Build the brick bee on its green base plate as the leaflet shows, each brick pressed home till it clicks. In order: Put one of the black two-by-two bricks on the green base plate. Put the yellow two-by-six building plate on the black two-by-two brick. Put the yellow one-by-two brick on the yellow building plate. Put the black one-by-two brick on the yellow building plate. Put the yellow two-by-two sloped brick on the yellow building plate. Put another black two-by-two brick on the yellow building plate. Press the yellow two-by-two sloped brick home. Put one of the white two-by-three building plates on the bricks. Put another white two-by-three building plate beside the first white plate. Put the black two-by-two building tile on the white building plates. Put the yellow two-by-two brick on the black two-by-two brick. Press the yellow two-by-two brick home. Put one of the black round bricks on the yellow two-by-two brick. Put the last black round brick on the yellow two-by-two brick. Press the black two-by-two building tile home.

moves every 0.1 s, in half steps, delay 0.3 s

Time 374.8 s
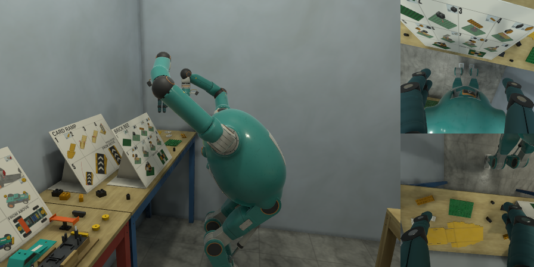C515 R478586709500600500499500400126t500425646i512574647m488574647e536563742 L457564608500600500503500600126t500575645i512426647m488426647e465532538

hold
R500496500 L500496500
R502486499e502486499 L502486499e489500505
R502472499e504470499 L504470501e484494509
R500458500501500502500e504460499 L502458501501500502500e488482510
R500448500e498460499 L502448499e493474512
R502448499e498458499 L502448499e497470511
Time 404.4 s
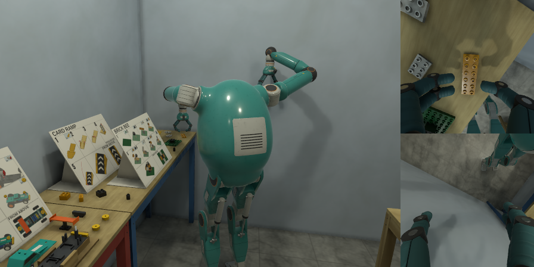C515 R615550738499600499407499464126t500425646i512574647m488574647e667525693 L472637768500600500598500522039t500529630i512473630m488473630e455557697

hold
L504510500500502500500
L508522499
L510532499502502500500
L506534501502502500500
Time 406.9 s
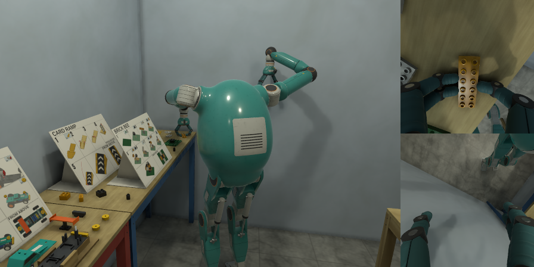C515 R615550738499600499407499464126t500425646i512574647m488574647e667525693 L473646767500600501598500520027t500523628i512479630m488479630e458563698

L500486500t500497500
L500478500t500496499i500503499m500503499
L498472500t500495499i500504499m500504499
L500472500m500505498
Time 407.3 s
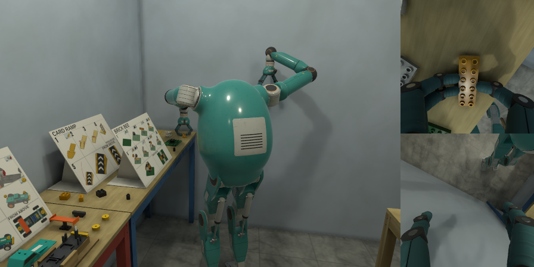C515 R615550738499600499407499464126t500425646i512574647m488574647e667525693 L473644767500600500598500520026t500523629i512480630m488480630e457562698

L500474500t500494497i500505498
L500484500
Lm500505498
hold
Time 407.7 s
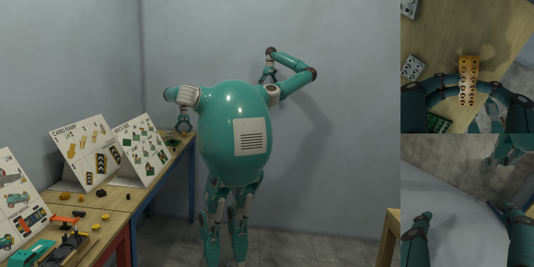C515 R615550738499600499407499464126t500425646i512574647m488574647e667525693 L473639767500600501598500520025t500523630i512481631m488481631e456559697

L500500500
L498498498
L494498483500504500500
L487496465500510500500
L478494440500518500500
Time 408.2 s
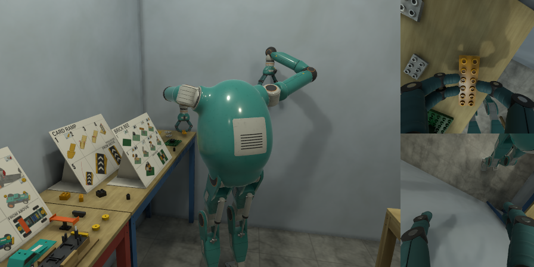C515 R615550738499600499407499464126t500425646i512574647m488574647e667525693 L473637767500600500598500520025t500523630i512481631m488481631e455558697

L470492419500524500500
L465490404498526500500e413460441
L466490400498528500500e420460436
L466490398498530500500
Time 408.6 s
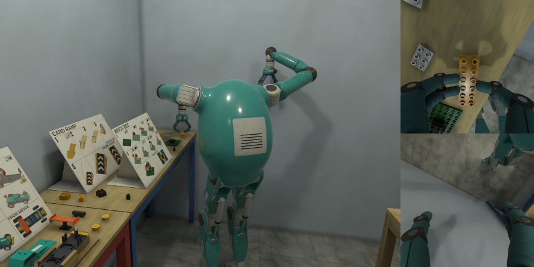C515 R615550738499600499407499464126t500425646i512574647m488574647e667525693 L470636758500600501599500510025t500523630i512481631m488481631e446554693

L464490400498530500500
L465492404498528498500
L470498415498524498500
L481510446498514500500
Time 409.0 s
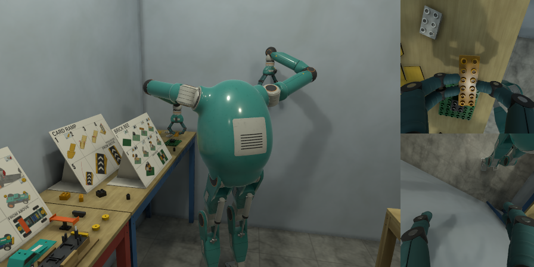C515 R615550738499600499407499464126t500425646i512574647m488574647e667525693 L462634737499600501599501489025t500523630i512481631m488481631e428546679

L492520477498506500500
L499520494
L500510498
L500504500
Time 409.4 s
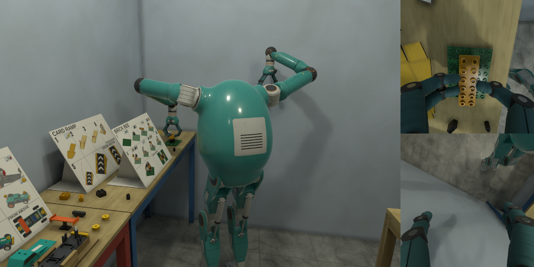C515 R615550737499600499407499464126t500425646i512574647m488574647e667525693 L456634722500600501597500475025t500523630i512481631m488481631e418543666

hold
L500500500
hold
hold
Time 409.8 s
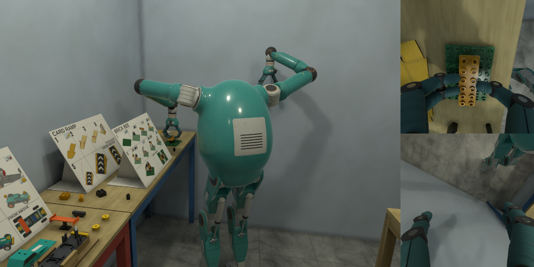C515 R615550738499600499407499464126t500425646i512574647m488574647e667525693 L456637721500600501597500475025t500523630i512481631m488481631e418544666

L500500500500500502500
L500502498
L502504498
hold
L500504500
L498504500
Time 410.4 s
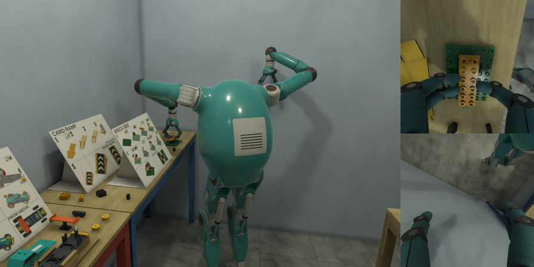C515 R615550738499600499407499464126t500425646i512574647m488574647e667525693 L456637721499600500597501475025t500523630i512481631m488481631e418544666

L498506498
L498510500
L500512500
L500514500
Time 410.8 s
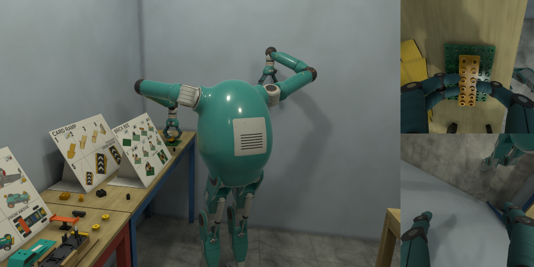C515 R615550738499600499407499464126t500425646i512574647m488574647e667525693 L457637721499600500597501475025t500523630i512481631m488481631e418544666

hold
L498512498
hold
hold
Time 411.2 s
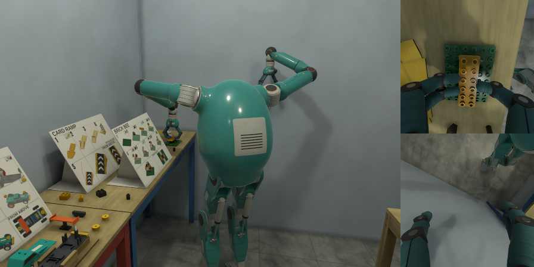C515 R615550737499600499407499464126t500425646i512574647m488574647e667525693 L457638721499600501597501475025t500523629i512481630m488480630e418545667

L498512500
L500516500
L500518498
L498520498
L498520498
